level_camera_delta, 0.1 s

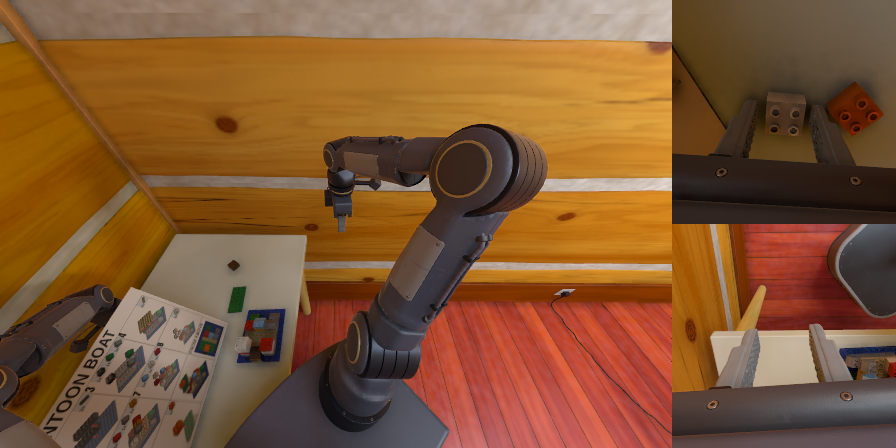R 14 490 463, 0 100 0, 7 0 -100, 43. L -614 764 238, 0 100 0, -90 0 44, 45. Base. Camera 1524, 0 73 68, 100 0 0

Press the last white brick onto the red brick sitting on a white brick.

R500500500500500500500 L499500500500500500460 B500500500
